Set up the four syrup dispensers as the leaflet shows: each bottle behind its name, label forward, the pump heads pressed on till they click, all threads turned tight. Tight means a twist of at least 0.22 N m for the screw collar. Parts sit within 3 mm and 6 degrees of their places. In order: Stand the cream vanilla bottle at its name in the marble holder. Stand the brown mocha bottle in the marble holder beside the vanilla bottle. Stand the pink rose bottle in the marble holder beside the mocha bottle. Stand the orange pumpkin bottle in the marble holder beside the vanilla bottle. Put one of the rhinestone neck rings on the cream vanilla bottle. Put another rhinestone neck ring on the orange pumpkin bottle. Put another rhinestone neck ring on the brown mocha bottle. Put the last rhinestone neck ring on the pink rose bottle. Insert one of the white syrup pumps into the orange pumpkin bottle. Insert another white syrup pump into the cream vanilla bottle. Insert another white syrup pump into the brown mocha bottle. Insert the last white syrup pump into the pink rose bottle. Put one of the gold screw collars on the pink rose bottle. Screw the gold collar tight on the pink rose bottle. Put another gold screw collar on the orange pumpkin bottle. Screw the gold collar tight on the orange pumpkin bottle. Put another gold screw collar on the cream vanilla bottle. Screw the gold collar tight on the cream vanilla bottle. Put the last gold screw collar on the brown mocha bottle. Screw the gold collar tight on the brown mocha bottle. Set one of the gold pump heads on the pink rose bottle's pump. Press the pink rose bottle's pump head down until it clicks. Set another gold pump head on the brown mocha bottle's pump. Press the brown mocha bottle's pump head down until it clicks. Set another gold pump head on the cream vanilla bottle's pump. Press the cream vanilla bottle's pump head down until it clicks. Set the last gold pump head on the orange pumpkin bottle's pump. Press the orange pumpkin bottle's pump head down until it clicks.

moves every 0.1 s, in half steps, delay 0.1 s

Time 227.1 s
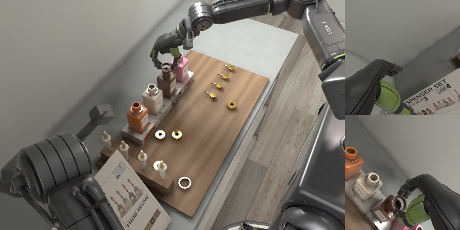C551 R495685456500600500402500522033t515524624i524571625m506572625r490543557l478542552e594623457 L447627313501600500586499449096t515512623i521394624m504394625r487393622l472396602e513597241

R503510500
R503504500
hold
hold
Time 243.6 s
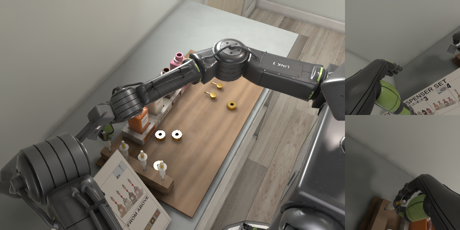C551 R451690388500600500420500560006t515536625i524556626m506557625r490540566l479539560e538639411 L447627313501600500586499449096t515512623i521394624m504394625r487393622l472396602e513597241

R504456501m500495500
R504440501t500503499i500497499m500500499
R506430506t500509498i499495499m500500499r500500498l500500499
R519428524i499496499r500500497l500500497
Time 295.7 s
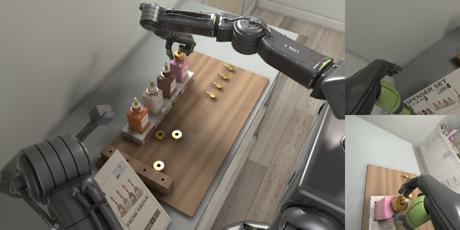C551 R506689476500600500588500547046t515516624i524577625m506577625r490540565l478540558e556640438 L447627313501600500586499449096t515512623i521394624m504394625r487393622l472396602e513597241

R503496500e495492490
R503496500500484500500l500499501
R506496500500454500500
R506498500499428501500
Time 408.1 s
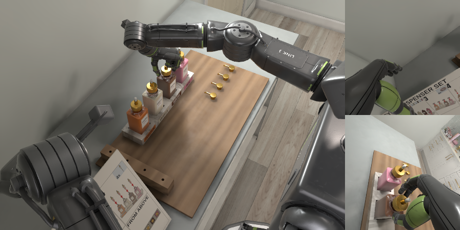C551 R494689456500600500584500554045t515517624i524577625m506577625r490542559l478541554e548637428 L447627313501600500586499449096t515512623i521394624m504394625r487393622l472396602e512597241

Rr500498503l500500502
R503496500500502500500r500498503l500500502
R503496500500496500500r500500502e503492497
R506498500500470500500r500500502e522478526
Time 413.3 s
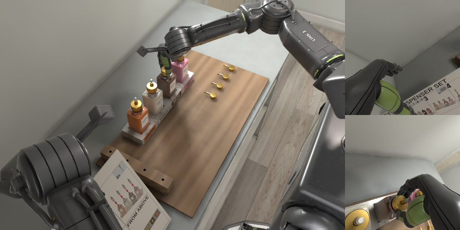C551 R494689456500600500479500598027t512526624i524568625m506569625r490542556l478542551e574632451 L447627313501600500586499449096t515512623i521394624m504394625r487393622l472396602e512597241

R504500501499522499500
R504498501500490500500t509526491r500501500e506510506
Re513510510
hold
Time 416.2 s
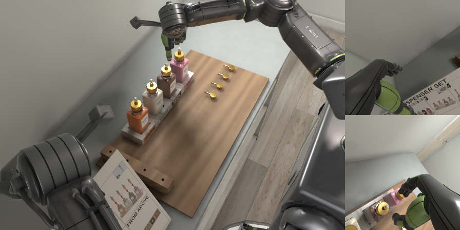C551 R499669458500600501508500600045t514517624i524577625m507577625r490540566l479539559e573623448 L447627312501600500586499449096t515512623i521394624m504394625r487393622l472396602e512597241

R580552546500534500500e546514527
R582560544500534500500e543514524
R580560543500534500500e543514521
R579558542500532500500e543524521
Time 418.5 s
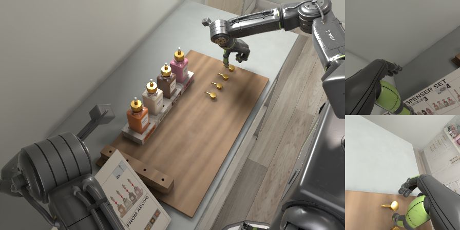C551 R560713492500600501585500553045t514517624i524577625m507577625r490540566l479539560e609639462 L447627313501600500586499449096t515512623i521394624m504394625r487393622l472396602e512597241

hold
R503514500t501503500m500499500
R503528500t501512499i499495500m500494499r500500498l500500498
R503532500t501504500i500499500m500498500r500500499l501500500
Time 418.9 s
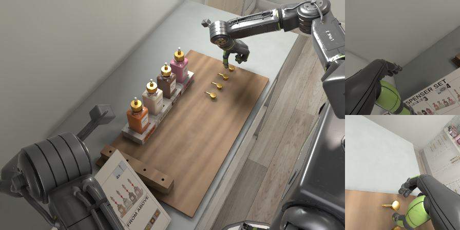C551 R560715492500600500585500553043t515518624i524577625m507577625r490540566l479539560e608640461 L447627313501600500586499449096t515512623i521394624m504394625r487393622l472396602e512597241

R501526501t501513498i499493500m499493499r500500498l500500499e487504499
R503514500t500495501i500500501m500501501r500500501l500500501
R501502499
Rm500503501
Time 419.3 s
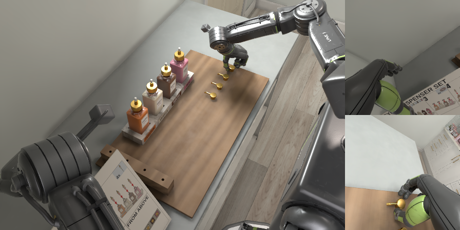C551 R561720493500600501585500553033t516525624i523572626m506572625r490540565l479539559e606641461 L447627313501600500586499449096t515512623i521394624m504394625r487393622l472396602e512597241

hold
hold
R503500500
R503504500
R501506499
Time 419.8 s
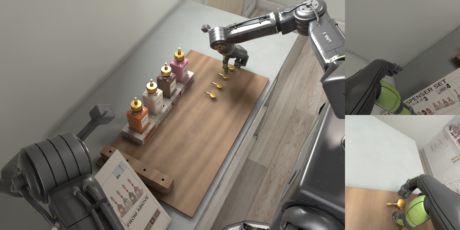C551 R561721493500600501585500553040t515519625i523574626m506574626r490540566l479539560e606641461 L447627313501600500586499449096t515512623i521394624m504394625r487393622l472396602e512597241

R501506499
R501506499
R501498499
Ri501501500
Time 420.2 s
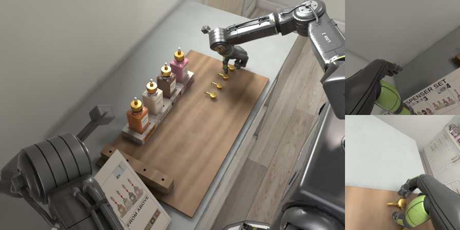C551 R561722493500600501585499553040t515519624i523574626m506574625r490540566l479539560e606642461 L447627313501600500586499449096t515512623i521394624m504394625r487393622l472396602e512597241

hold
hold
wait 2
R500490500t500502500i500498500m500499500
R500484500t500507499i499496499m500497499r500500499l500500499
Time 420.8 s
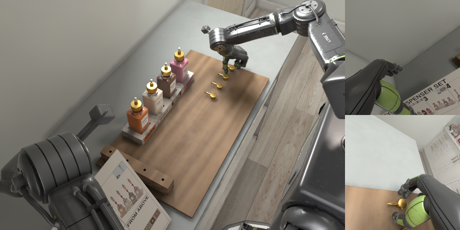C551 R561721493500600501585500553040t515519625i524574626m506574626r490540566l479539560e606642461 L447627313501600500586499449096t515512623i521394624m504394625r487393622l472396602e512597241

R501488499t500511498i499494499m500495498r500500497l501500497
Rt500504500i500495500m500495500r500500501l501500500
Rt500502501r500500501l500500501
Rt500501501i500496500m500497501
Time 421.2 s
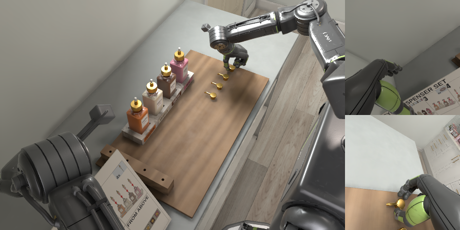C551 R561720493500600501585500553027t515527624i523568625m506569625r490540565l479539558e607641461 L447627313501600500586499449096t515512623i521394624m504394625r487393622l472396602e512597241

Rt500503500i500495500m500496500
Rt500504500i500495500m500495500
Rt500504500i500496500m500495500
Rt500499500i500495500m501500500
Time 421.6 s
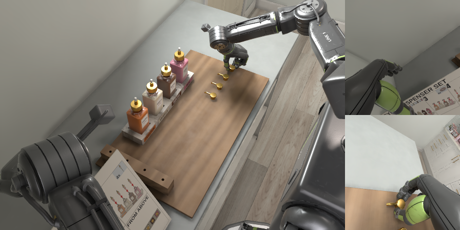C551 R561720493500600501585500553020t515529625i524563625m506565625r490540566l479539559e607641461 L447627313501600500586499449096t515512623i521394624m504394625r487393622l472396602e512597241

Rt500501500i500499500m500499500
Rt500506498i500499499m500497499
Rt501510498i499498499m500496499r500500497l501500498
R501494499
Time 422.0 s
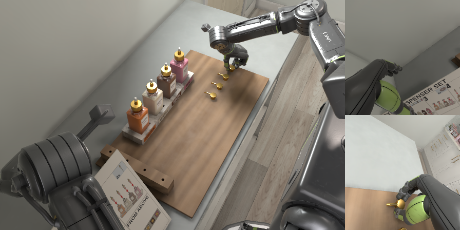C551 R561720493500600501585500553019t515529624i524562625m506564626r490540566l479539559e607641461 L447627313501600500586499449096t515512623i521394624m504394625r487393622l472396602e512597241

R501484499t500508498r500500497l501500497
R501472499i500496499m500495498r500500497
R501466499l500500498
R501470499r500500497l500500498
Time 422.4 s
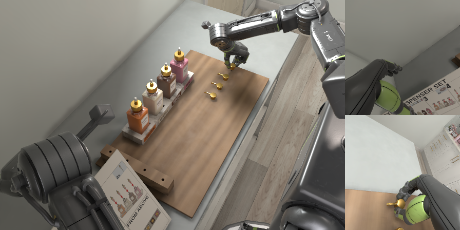C551 R561716493500600501585500553018t515530624i524562625m507564626r490540562l479539556e608640461 L447627313501600500586499449096t515512623i521394624m504394625r487393622l472396602e512597241

R501482499
Ri499497499r500501498l500501498
hold
hold
R493480493500478500500r499501499l500501499
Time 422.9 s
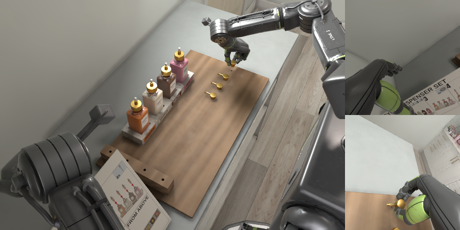C551 R561713493500600501585500553018t515530624i524561625m507564626r491541559l479540553e609639461 L447627313501600500586499449096t515512623i521394624m504394625r487393622l472396602e512597241

R483462486500450500500
R468452475500430500500e530474498
R457448467500418500500t501509498m499495498r500501499l500501499
R451446465500412500500t501510498i499496499r500501498
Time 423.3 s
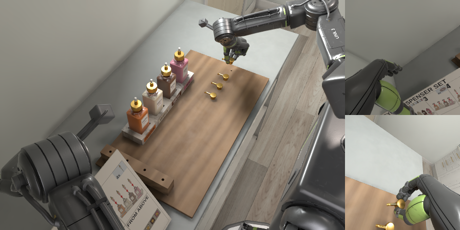C551 R556706490500600500563500578018t515530624i524561625m507564626r490542558l478541552e613636461 L447627313501600500586499449096t515512623i521394624m504394625r487393622l472396602e512597241

R448446465500410500500m499494498
R448446465499410501500l500500499
R450446466499410501500e538488495
R452446466500410503500t500510497
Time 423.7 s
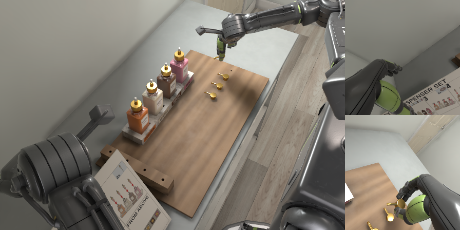C551 R545695482500600500499500600018t516530625i523561625m506564625r490543556l478542551e621634461 L447627313501600500586499449096t515512623i521394624m504394625r487393622l472396602e512597241

R451446465500410503500
R449446463499408501500
R450446466499410501500
R450448469499410501500e490482499
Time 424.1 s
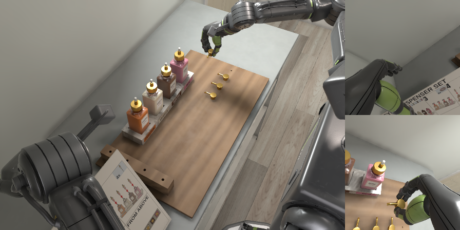C551 R533683475500600500435500576018t515530624i523561625m506564626r490543556l478542551e626632460 L447627313501600500586499449096t515512623i521394624m504394625r487393622l472396602e512597241

R448450470499410501500e475478501
R447458483499414501500
R445470497499416501500
R444480513499422501500e417518507
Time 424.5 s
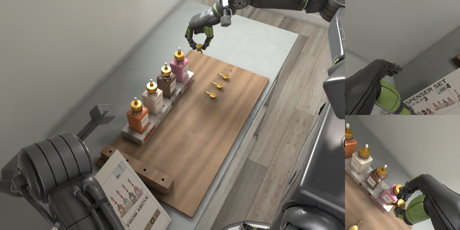C551 R522673469501600500402501519018t515530624i523561625m506564626r490543556l478542551e621629460 L447627313501600500586499449096t515512623i521394624m504394625r487393622l472396602e512597241

R447490524499426501500e401530503
R451498525499432501500
R461498521500444503500
R473498513501460501500
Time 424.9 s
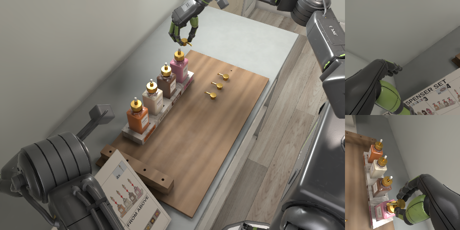C551 R509671474501600499407500463018t515530624i523561625m506564626r490543556l478542551e600633460 L447627313501600500586499449096t515512623i521394624m504394625r487393622l472396602e512597241

R489496506501480501500
Rt499508498m501495498
Rt499506498i500497499m501496498
Rl501500501
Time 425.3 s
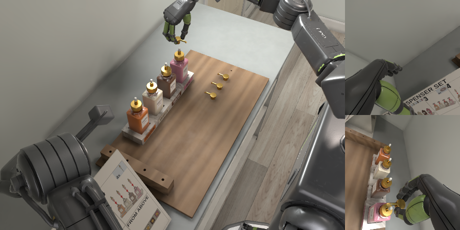C551 R505671475500600499416499446018t515530624i523561625m506564626r490543556l478542551e590633458 L447627313501600500586499449096t515512623i521394624m504394625r487393622l472396602e512597240

Rr500500501
hold
R500500500
R503500500
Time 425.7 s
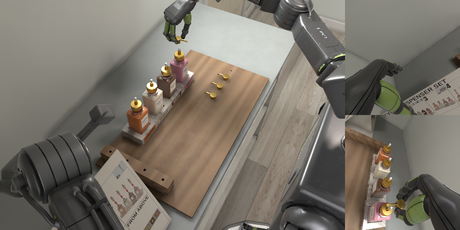C551 R506671476500600499415500447018t514529624i524561625m507564625r490542557l478542552e590633458 L447627313501600500586499449096t515512623i521394624m504394625r487393622l472396602e512597241

hold
Rt501508499
hold
hold
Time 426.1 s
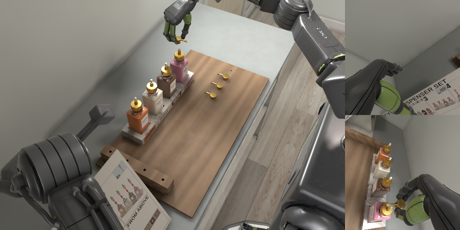C551 R506671476500600499415500447018t514529624i524561625m507564625r490542557l478542552e590633458 L447627313501600500586499449096t515512623i521394624m504394625r487393622l472396602e512597241

R501500499501502501500t502512497i499496499m499494498
R503504497501506501500m499493498r500500499
R506508497501508501500t501513496i499494498l500500499
R506508497500508500500m500492497r500501499
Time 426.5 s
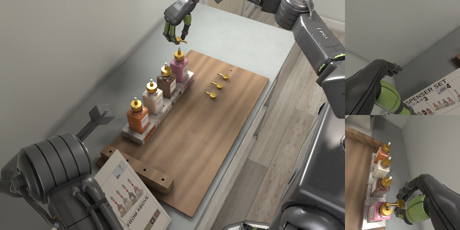C551 R506672476500600500414500449018t515530625i524561625m506564625r490542557l478542552e591634458 L447627313501600500586499449096t515512623i521394624m504394625r487393622l472396602e512597241

R506508497500506500500
R504508496501506501500
R503508497501508501500
R504508498501506501500
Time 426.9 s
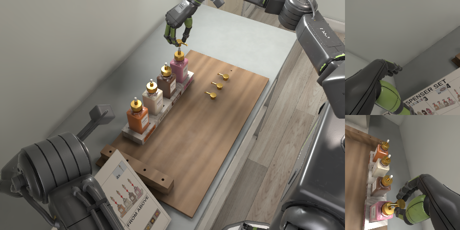C551 R506674475499600501412500453017t515530624i524561625m507564625r490543556l478542551e594635459 L447627313501600500586499449096t515512623i521394624m504394625r487393622l472396602e512597241

R504508498
R503508497500502500500
R501508499
R501508499
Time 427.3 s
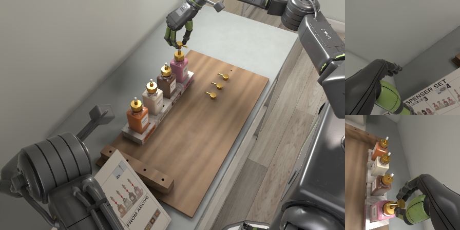C551 R507676475499600501410499456017t515530624i524561625m507564625r490543556l478542551e596636460 L447627313501600500586499449096t515512623i521394624m504394625r487393622l472396602e512597241

R503510500t501514496
R503512500t501515496i499494498m499492497
R503498500t502518495i499493498m499491497
hold
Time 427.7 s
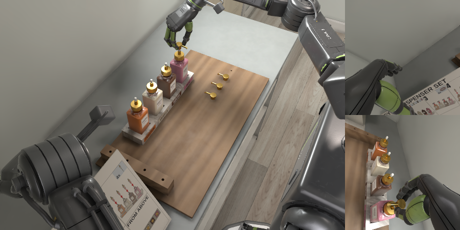C551 R506677475498600501410499456017t515530624i524560625m506564625r490543556l478542551e596636460 L447627313501600500586499449096t515512623i521394624m504394625r487393622l472396602e512597241

Rm500490496
Rt501517495
hold
hold
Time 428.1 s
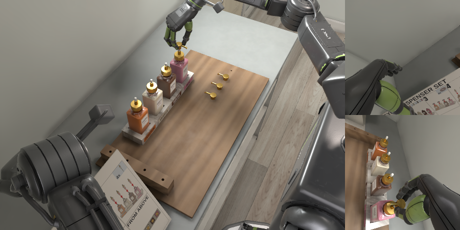C551 R506677475499600501410499456016t516531624i524560625m506564625r490543556l478542551e596636460 L447627313501600500586499449096t515512623i521394624m504394625r487393622l472396602e512597241

R503498500
R503494500
Rt501516495
R503496500t501512496i498495498m500492497
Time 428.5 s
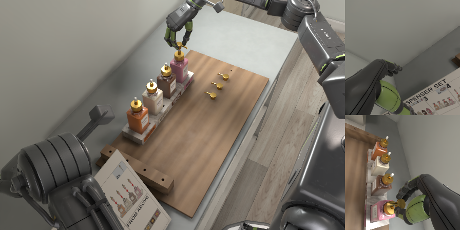C551 R507677475499600501410500456016t515531624i524560625m506564625r490543556l478542551e596636460 L447627313501600500586499449096t515512623i521394624m504394625r487393622l472396602e512597241

R504500498
R504506498
R503508500
R503508500
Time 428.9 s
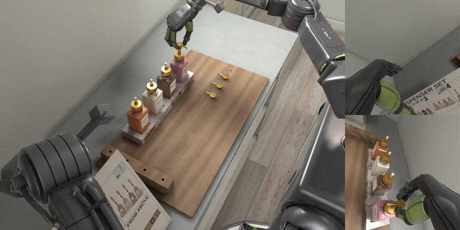C551 R507677475499600501410499456017t515530624i523561625m506564625r490543556l478542551e596636460 L447627313501600500586499449096t515512623i521394624m504394625r487393622l472396602e512597241

R503510500t500514496
Rt501516496i499493498m499491497
Rt501518495
Rm500490496
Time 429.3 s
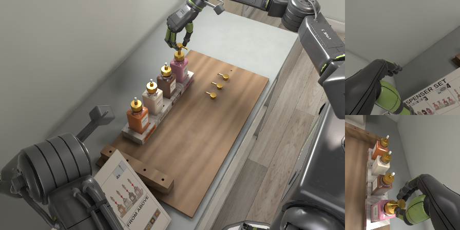C551 R507678475499600501410499456017t515530624i523561625m506564625r490543556l478542551e596637460 L447627313501600500586499449096t515512623i521394624m504394625r487393622l472396602e512597241

Ri499492498
R503504500500498500500
R503504500500494500500
R503504500501490499500
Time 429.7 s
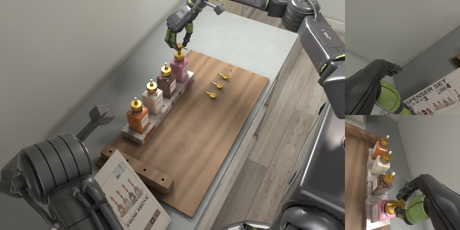C551 R507678475498600501410499456017t515530624i524560625m507564625r490543556l478542551e596637460 L447627313501600500586499449096t515512623i521394624m504394625r487393622l472396602e512597241

R503504500501490499500
R503504500500492500500t500512497i499495499m499494498
Rt500503500i500499500m500498500
Rt500499500i500502500m500502500
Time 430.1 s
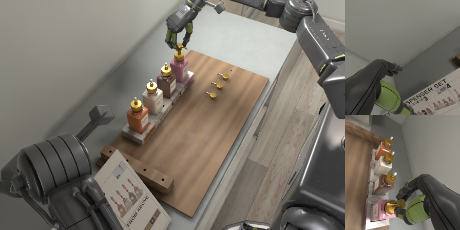C551 R507678475498600501413499450017t515530624i524560625m507564625r490543556l478542551e595637460 L447627313501600500586499449096t515512623i521394624m504394625r487393622l472396602e512597241

Rt500497500i500504500m501504500
Rt500494500i500508500m500506500r500499501l500500501
Rt500495500i500507500m500505500r500498503l500499504
R501496499t500497500m499502500r500497504l500499503
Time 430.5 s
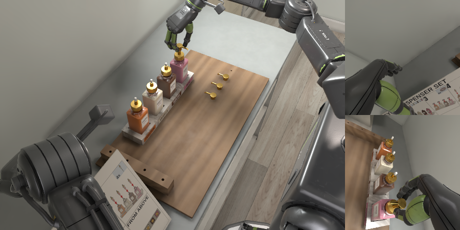C551 R507679475499600501414499450025t515527625i524565625m507568625r490543556l478542551e595638460 L447627313501600500586499449096t515512623i521394624m504394625r487393622l472396602e512597241

Rr500499506l501498505
Rm500499500r500499505l500500503
Rr500500504l500500503
Rl500500502
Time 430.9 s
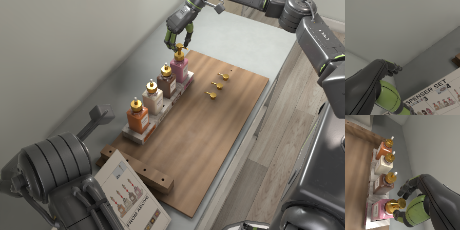C551 R507679475499600501414499450031t515524625i524570625m506570625r490540563l478540556e595638460 L447627313501600500586499449096t515512623i521394624m504394625r487393622l472396602e512597241

Rt500501500r500500502
R501494499
R501480499l501500501
R501470501t500506500i500495500m500495500l501499501
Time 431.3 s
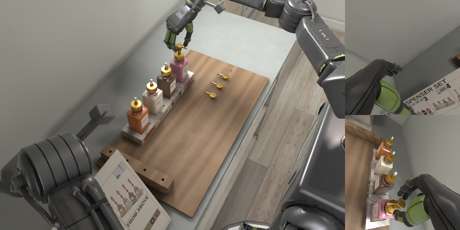C551 R507678475499600501414499450030t515524625i524570625m507569625r490540566l478540558e595637459 L447627313501600500586499449096t515512623i521394624m504394625r487393622l472396602e512597241

R500470508499500499500
R500478511497500497500t500506500i500494500m500494500
R500490506t500505500i500494500m500494500
R501498501t500505500i500494500m500494500
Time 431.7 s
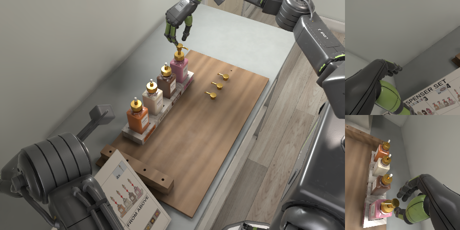C551 R506673477500600500414500450018t515531625i524564626m507563626r490540566l479539559e592635459 L447627313501600500586499449096t515512623i521394624m504394625r487393622l472396602e512597241

Rt499505500i500494500m500494500
R503500500t499505500i500494500m500494500
R503502500t500505500i500494500m500494500
R501502499t500506500i500494500m500494500
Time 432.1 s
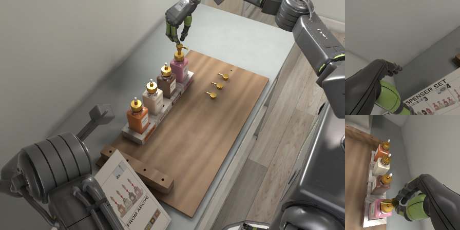C551 R507673478500600500414500450004t515537625i524556626m507556626r490540566l479539559e591635458 L447627313501600500586499449096t515512623i521394624m504394625r487393622l472396602e512597241

Rt500506500i500495500
R503500497t500506498i499496498m500497498
Rt501509497i498494498m499495498r500500498l500501498
Rt501512496i498494498m499494497r500500497l500500497
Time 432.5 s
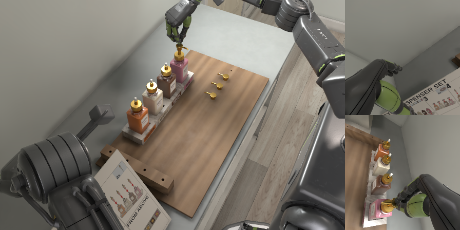C551 R506674477500600500414500450000t515542625i524551625m507551625r490540566l479539559e591636458 L447627313501600500586499449096t515512623i521394624m504394625r487393622l472396602e512597241

Rt501506498i499497499m500497499r500500497l501500497
Rt500503499i500498499m500498499r500500497l500500498
Rr500501498l500501498
Rl500501499
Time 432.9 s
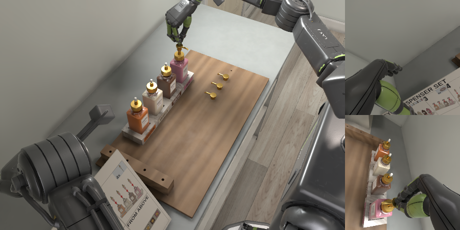C551 R507674477500600500414500450000t515542624i524550625m506551625r490540562l479540555e591636459 L447627313501600500586499449096t515512623i521394624m504394625r487393622l472396602e512597241

Rt501504499
Rl500500501
hold
hold
hold
hold
R503498497
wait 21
R503502500
R503508500
R501512499
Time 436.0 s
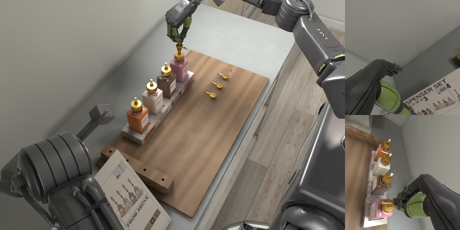C551 R507674477500600500414500450000t515542625i524550625m506551625r490541561l478540556e592636459 L447627313501600500586499449096t515512623i521394624m504394625r487393622l472396602e512597241

R501512499
R503516500
R503520500t501508497i499497499m500496498
R503526500
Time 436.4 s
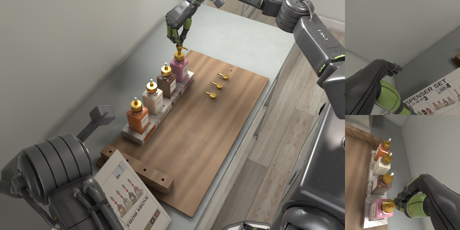C551 R506676477499600500414499450000t515541625i524549625m506550625r490541561l478540556e592637459 L447627312501600500586499449096t515512623i521394624m504394625r487393622l472396602e512597241

R504528501
R504522501
Rm499497499
hold
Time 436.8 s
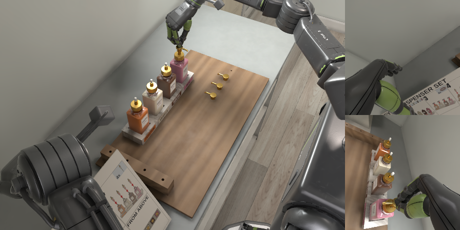C551 R506677477499600500413499450000t515541625i523549625m506549625r490541561l478540556e592638459 L447627312501600500586499449096t515512623i521394624m504394625r487393622l472396602e512597241

hold
R504498501e501490499
R504474501500506497500
R506450503501538499500m500498499
R514444500501570499500i499498499
